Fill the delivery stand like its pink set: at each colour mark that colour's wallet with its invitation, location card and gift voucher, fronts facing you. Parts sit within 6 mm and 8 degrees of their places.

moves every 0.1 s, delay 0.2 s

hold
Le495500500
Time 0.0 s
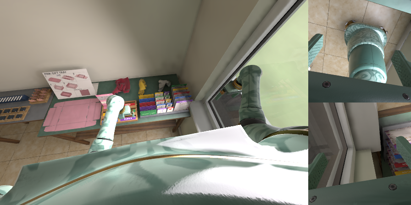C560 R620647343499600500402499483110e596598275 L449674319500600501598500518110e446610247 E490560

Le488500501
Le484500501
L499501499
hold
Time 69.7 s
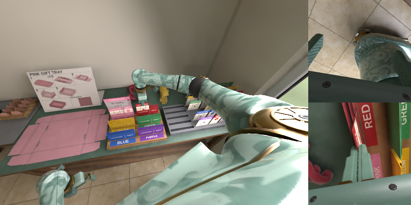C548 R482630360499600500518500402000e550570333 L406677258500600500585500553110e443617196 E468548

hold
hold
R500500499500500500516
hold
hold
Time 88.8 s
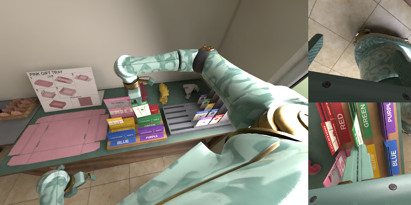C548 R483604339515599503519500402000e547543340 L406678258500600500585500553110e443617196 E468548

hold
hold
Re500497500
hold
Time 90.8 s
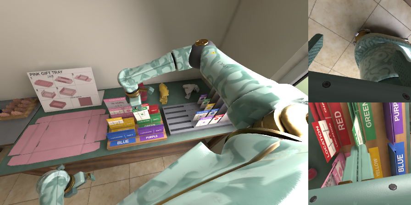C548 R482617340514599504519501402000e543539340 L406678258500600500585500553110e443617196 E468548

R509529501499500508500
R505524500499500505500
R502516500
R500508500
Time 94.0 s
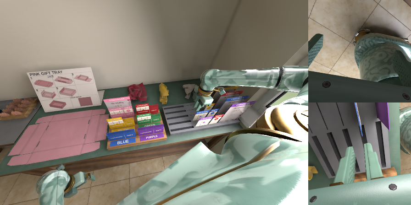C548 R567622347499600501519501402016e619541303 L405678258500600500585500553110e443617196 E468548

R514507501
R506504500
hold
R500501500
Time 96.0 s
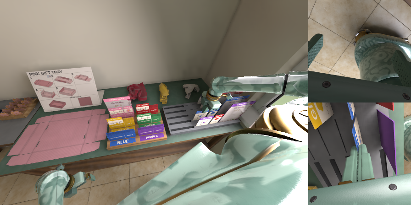C548 R579632348499600501519501402000e621541300 L406677258500600500585500553110e443617196 E468548

R500481500
R496469499
R491460498
R479460496
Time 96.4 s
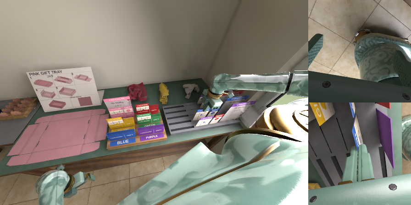C548 R579627348499600501519501402000e622541298 L406677258500600500585500553110e443617196 E468548

R464466495
R453475493
R448481491
R447486489
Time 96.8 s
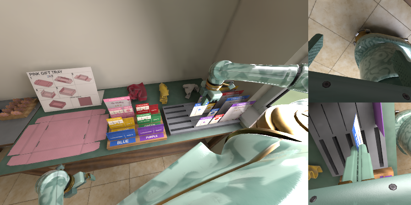C548 R571613347499600501519501402000e622540298 L406677258500600500585500553110e443617196 E468548

R447489488e475500535
R447492487e470497537
R446493487
R447495486500500500500
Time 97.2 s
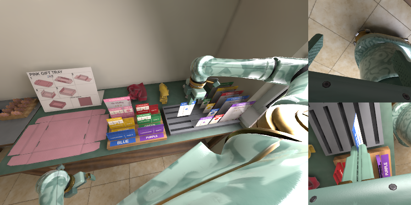C548 R546606342500600501519501402000e613541311 L405677258500600500585500553110e443618196 E468548

R446496485
R447496484500500500500
R447496484500500499500
R446497484500500498500
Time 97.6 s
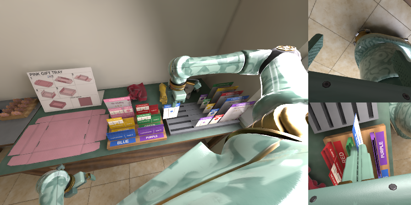C548 R523604336500600501519501402000e597539326 L405678258500600500585500553110e443617196 E468548

R447498484500500498500
R448498484501500498500
R448498485501500497500
R448499485501500497500
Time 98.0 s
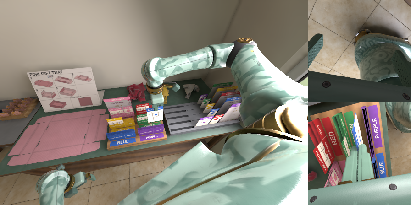C548 R500602329504600501519500402000e573538337 L406678258500600500585500553110e443617196 E468548

R448499484500500497500
R448498483500500497500
R448498483501500497500
R448499483501500497500
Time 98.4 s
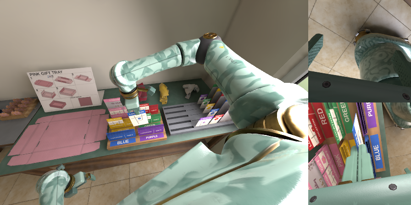C548 R478602322509600502519500402000e546535340 L406678258500600500585500553110e443617196 E468548

R448500483501500498500
R451501485
R456502487500500500500
R466503491
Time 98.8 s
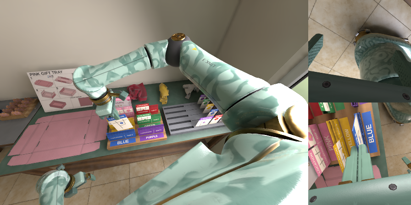C548 R456601315514599503519501402000e520533333 L406678258500600500585500553110e443617196 E468548

R479505495
R489505499
hold
hold
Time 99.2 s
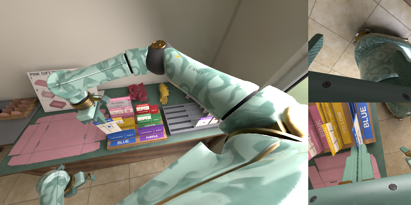C548 R444603311515599503518500402000e506536325 L406678258500600500585500553110e443617196 E468548

hold
R501508500
R501514500
R500517501
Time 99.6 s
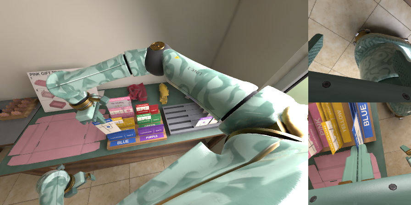C548 R443603311514599503518500402000e505536324 L406678258500600500585500553110e443617196 E468548

R500516501
R500514502
R500511504
R500510503
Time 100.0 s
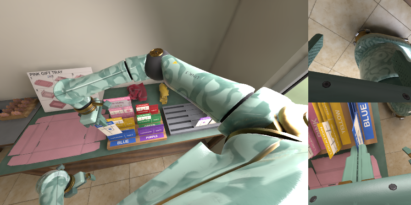C548 R443610311514599503518500402000e505540324 L406678258500600500585500553110e443617196 E468548

R499509501
R497508499
R496507498
R497507499
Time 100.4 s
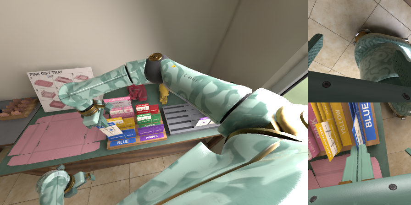C548 R443614312514599503518500402000e505544324 L406678258500600500585500553110e443617196 E468548

R501508500500500502500
R507514500499500506500
R512521501498500510500
R512527501498500510500
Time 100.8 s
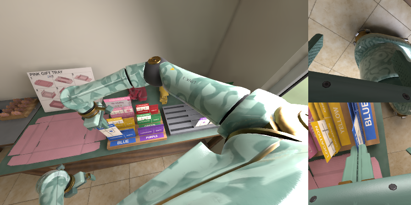C548 R442618312512599503519501402000e504546323 L406678258500600500585500553110e443617196 E468548

R509529501499500508500
R505524500
R502516499
R501508500
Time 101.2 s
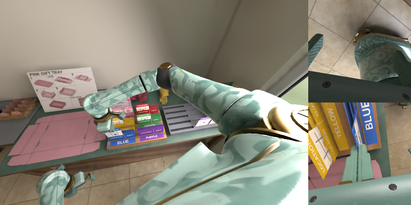C548 R446629313500600501518501402000e514553328 L405678258500600500585500553110e443617196 E468548

hold
hold
R500500499
hold
hold
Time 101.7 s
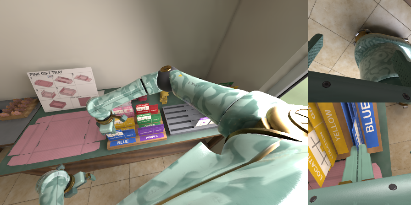C548 R446632313500600501518501402000e515556328 L406678258500600500585500553110e443617196 E468548

R500500500500499500516
hold
hold
hold
R500494499
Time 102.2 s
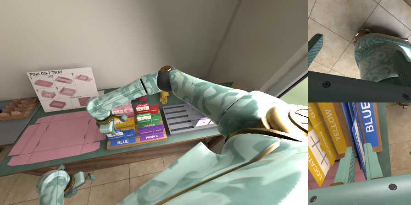C548 R446632313500600501519501402016e515556328 L406678258500600500585500553110e443617196 E468548

R500484500
R507478501
R519479503
R533483506
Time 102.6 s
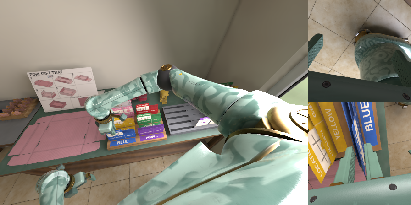C548 R446629312500600501519501402016e515554329 L406678258500600500585500553110e443617196 E468548

R546489508499501500500
R554493509
R557496510
R557498510
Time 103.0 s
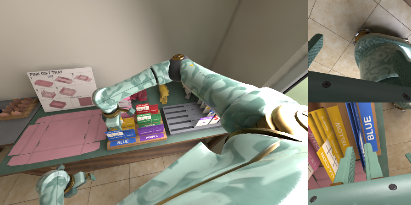C548 R459621315499600501519501402016e527548335 L406678258500600500585500553110e443617196 E468548

R556499509
R556500509
R557501510
R557501510
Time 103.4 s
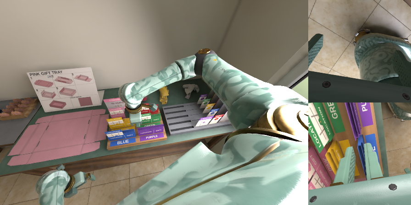C548 R482620319499600500518501402016e550546340 L406678258500600500585500553110e443617196 E468548

R557501509
R557502509
R557503509
R557503510
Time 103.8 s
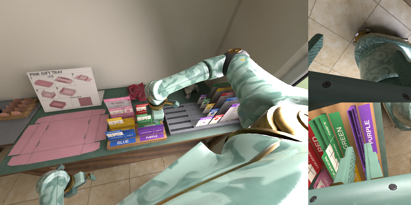C548 R506620323499600500518500402016e576545336 L406678258500600500585500553110e443617196 E468548

R556502510
R556502509
R557502509
R556503510
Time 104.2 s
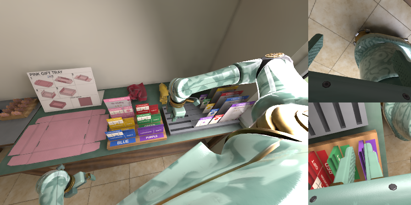C548 R529620328499600500519501402016e599544324 L405678258500600500585500553110e443617196 E468548

R556503510
R555503510
R555503510e525496460
R552504509e519498464
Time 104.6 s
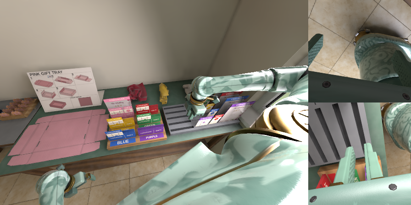C548 R550621332499600500519500402016e617542306 L405678258500600500585500553110e443617196 E468548

R547505508e514499470
R535506506
R522507504
R511506502
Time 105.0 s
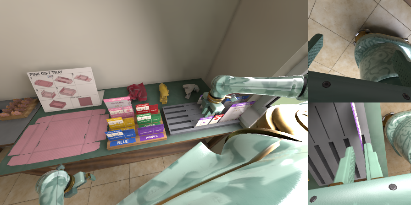C548 R575623336499600500518500402016e625540291 L405678258500600501585500553110e443617196 E468548

hold
hold
hold
hold
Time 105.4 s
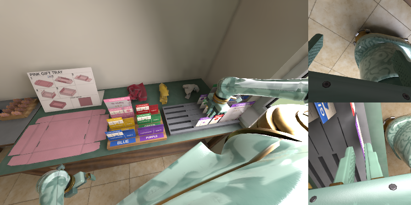C548 R582625337500600500519500402016e626540288 L405678258500600500585500553110e443617196 E468548

hold
R499501500
hold
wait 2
R500506499
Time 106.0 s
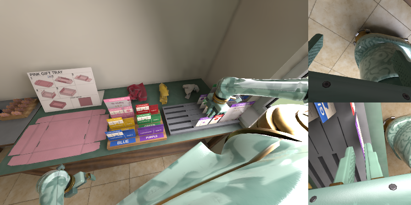C548 R581626337500600500519500402016e626540289 L405678258500600500585500553110e443617196 E468548

R500512500
R500515500
R500515500
R500511500
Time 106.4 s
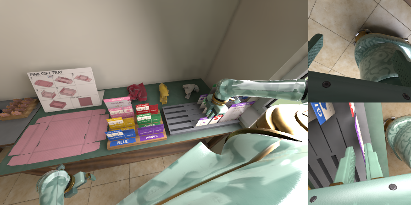C548 R581629338500600500519500402016e626540290 L405678258500600500585500553110e443617196 E468548

R500507500
hold
hold
hold
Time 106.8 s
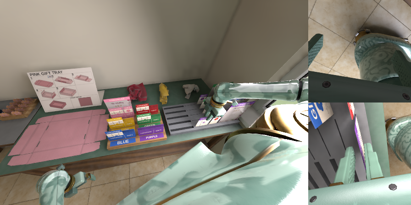C548 R581633337500600500519500402016e625541292 L405678258500600500585500553110e443617196 E468548

R500500500501500500484
hold
R500500499500500500500
hold
R500494500
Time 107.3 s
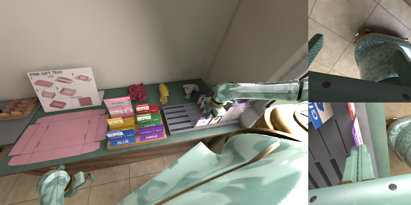C548 R581633338500600501519501402000e625541292 L405678258500600500585500553110e443617196 E468548

R500483500
R497472499
R493465499e504498489
R482465500e501502497
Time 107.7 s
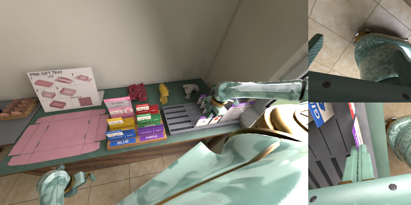C548 R581630337500600501519501402000e625540290 L405678258500600500585500553110e443617196 E468548

R467469501e495501513
R455475503
R450482505
R449487506
